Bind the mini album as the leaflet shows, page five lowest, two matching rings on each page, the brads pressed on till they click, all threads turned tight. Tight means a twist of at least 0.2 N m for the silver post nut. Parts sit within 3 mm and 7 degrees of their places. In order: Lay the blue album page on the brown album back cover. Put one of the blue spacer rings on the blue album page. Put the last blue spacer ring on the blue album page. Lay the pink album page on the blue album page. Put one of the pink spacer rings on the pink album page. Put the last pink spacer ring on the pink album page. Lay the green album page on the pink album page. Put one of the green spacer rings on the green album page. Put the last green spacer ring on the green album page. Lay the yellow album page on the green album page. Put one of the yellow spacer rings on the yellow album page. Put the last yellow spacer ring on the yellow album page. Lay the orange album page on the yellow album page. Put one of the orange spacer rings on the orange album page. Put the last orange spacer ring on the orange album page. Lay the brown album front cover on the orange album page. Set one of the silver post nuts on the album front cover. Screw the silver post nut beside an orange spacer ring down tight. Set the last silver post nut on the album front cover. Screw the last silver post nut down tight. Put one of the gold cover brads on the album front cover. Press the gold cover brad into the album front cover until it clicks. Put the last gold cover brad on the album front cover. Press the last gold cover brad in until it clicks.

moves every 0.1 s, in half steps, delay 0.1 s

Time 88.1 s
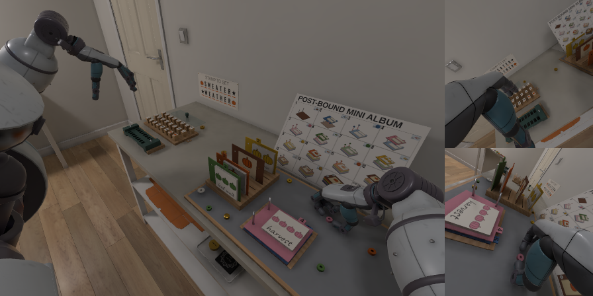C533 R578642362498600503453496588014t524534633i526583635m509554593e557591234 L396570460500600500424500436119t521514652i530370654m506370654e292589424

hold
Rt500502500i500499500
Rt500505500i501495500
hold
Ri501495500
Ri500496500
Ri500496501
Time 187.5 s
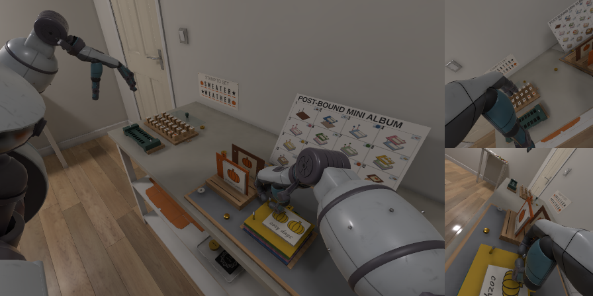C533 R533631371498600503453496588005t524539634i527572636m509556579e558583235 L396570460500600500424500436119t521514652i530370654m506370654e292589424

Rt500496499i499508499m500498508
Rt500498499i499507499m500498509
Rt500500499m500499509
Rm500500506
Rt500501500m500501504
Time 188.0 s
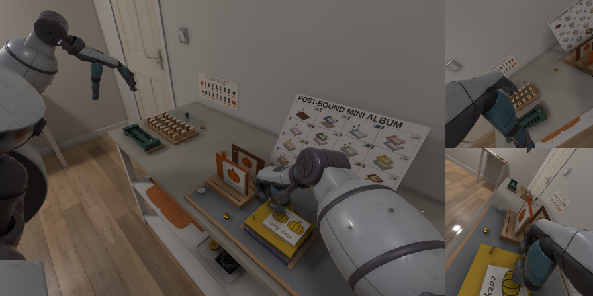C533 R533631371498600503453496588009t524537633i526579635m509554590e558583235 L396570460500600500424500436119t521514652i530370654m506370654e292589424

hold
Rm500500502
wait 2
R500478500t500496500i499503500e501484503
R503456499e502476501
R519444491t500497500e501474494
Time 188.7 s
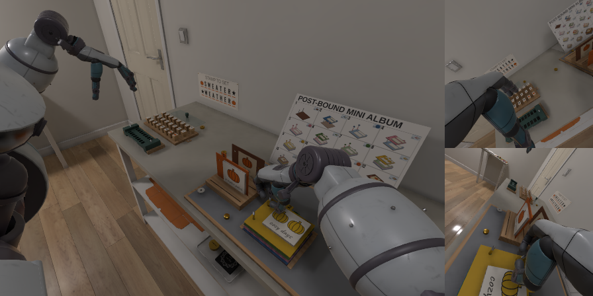C533 R533627371498600503453496588013t524535633i526581635m509554593e558581235 L396570460500600500424500436119t521514652i530370654m506370654e292589424

R541452483i500501500
R571468473
R593488465
R603502461e493500471
R606500460e495496478
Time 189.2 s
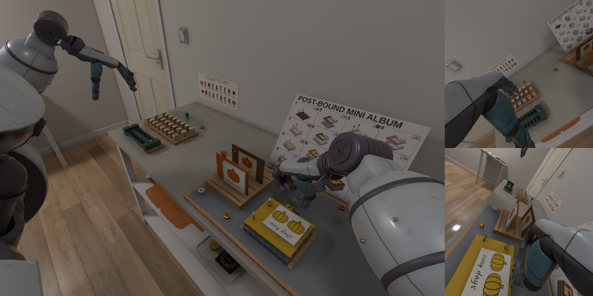C533 R549620364498600504452496588014t524534633i526582635m509554593e558579230 L396570460500600500423500436119t521514652i530370654m506370654e292589424

R603500461e496498480
R603500461e497504488
R604502459e498498490
R604500459
R603500461
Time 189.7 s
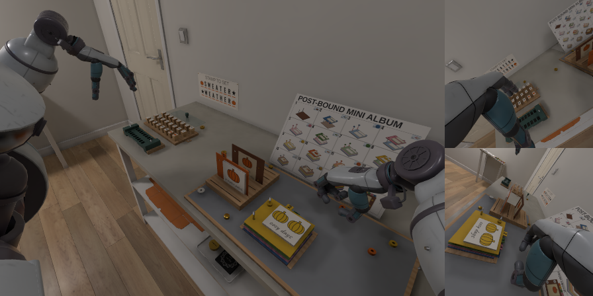C533 R579620352498600504452496588014t524534633i526582635m509554593e556579225 L396570460500600500423500436119t521514652i530370654m506370654e292589424

R602500463
R603502461
R603504461e504494520
R601510462
R590524466
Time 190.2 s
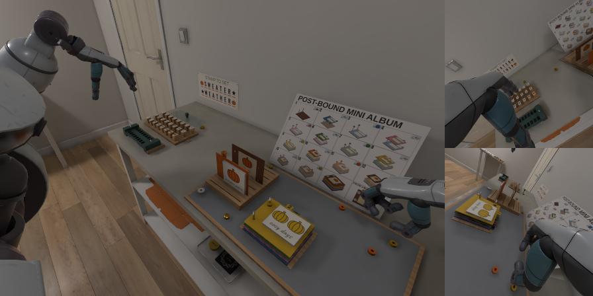C533 R606620342497600504452495588014t524534633i526582635m509554593e557579230 L396569460500600500424500436119t521514652i530370654m506370654e292589424

R561552477
R531572490
R510568498e497520501
R502548501e498512499
R498522499e499504497
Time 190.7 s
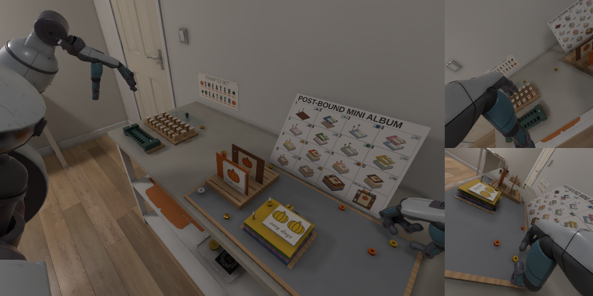C533 R614635339498600504452496588014t524534633i526582635m509554593e558584233 L396570460500600500424500436119t521514652i530370654m506370654e292589424

R497510501
hold
hold
hold
R496510509
R494522519
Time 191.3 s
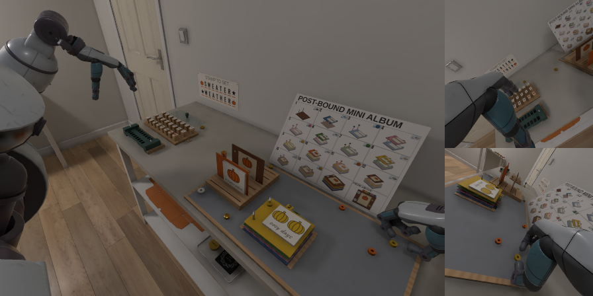C533 R614636339498600504453496588014t524534633i526582635m509554593e558585233 L396570460500600500424500436119t521514652i530370654m506370654e292589424

R494532519
R498530510
R499518502
hold
hold
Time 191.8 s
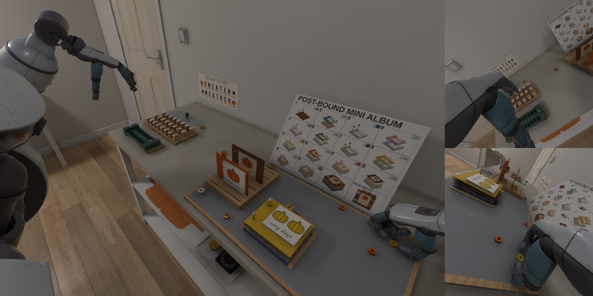C533 R613642342498600503453496588014t524534633i526582635m509554593e558587235 L396570460500600500423500436119t521514652i530370654m506370654e292589424

hold
Rt500501500i500498500
Rt500505500i500495500
R499500502
Ri500495500
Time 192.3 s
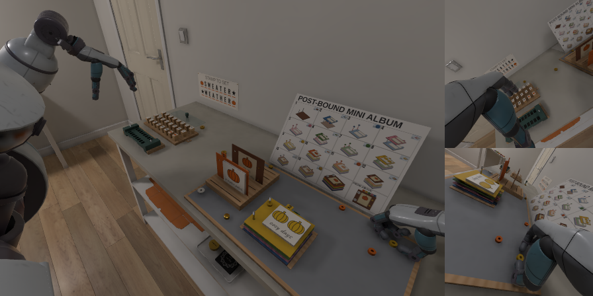C533 R613642342498600503453496588009t524537633i526578635m509554593e558587235 L396570460500600500424500436119t521514652i530370654m506370654e292589424

Ri500495500
Rt500501500i500495500
Rt500502500i500495500
Rt500503500i500495500
Rt500501500i500499500
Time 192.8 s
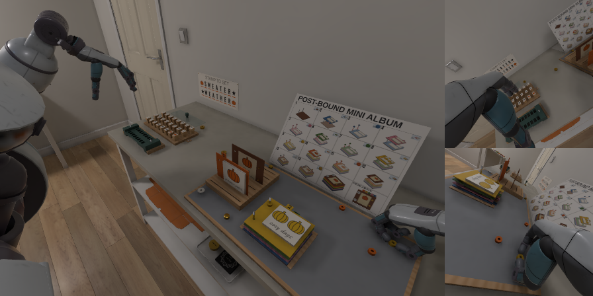C533 R613642342498600503452496588003t524539633i527572636m509554593e558587235 L396570460500600500424500436119t521514652i530370654m506370654e292589424

Rt501503499i501497498m500500499
Rt501507497i501493496m500500496
Rt501510495i502490494
Rm500500496
Rt501509496i502490495m500500496
